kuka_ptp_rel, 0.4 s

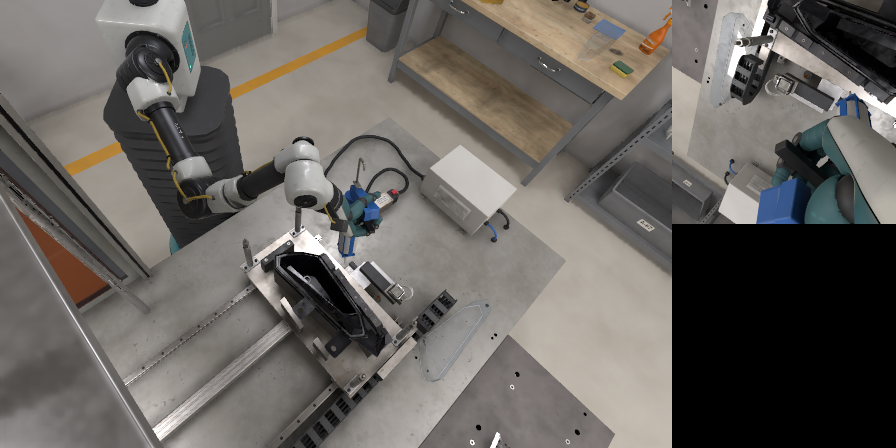R joints 45 54 89 60 -92 151, 579 -517 493, 91 37 -20, -8 -31 -95, 27, tips -13 11 120, 22 54 117, 6 53 107, -13 62 120, -25 80 111. Torso joints 465. Base. Camera 394 -947 1182, 11 50 -86, 99 -2 11

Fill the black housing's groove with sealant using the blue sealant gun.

PTP_REL {A1 -8.12, A2 0.93, A3 11.00, A4 4.85, A5 3.70, A6 -6.77}
GRIP(12.4)
